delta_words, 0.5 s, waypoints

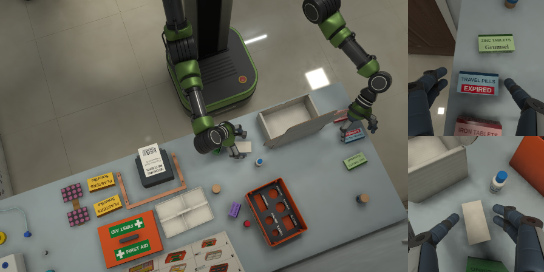R 152 1396 351, 56 81 -16, -15 -9 -98, 60, tips 0 -39 145, 12 38 147, -12 38 147. L 608 1397 400, 21 84 -50, -95 5 -32, 102, tips 0 60 145, 12 -59 146, -12 -59 146. Base. Camera 2238, 0 96 27, 100 0 0

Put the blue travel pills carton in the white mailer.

R down 8 away 1 ccw 1 tipleft 1 close 3t500502500i500498500m500498500 L left 1 down 6 near 1 close 3t500498500i500503500m500503500 B500500500
